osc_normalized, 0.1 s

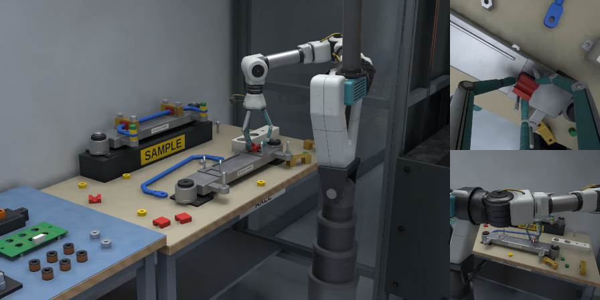R 437 -290 912, 0 0 -100, -12 -99 0, 42, tips 0 -27 199, 24 14 199, -24 14 200. Base. Camera -558 1728 1648, 46 -83 -32, -87 -49 0

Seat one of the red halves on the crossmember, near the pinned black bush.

[0.000, 0.001, -0.021, 0.000, 0.000, 0.000, 0.69, 0.000, 0.000, 0.000, 0.000, 0.000, 0.000, 0.000, 0.000, 0.000, 0.000, 0.000, 0.000]
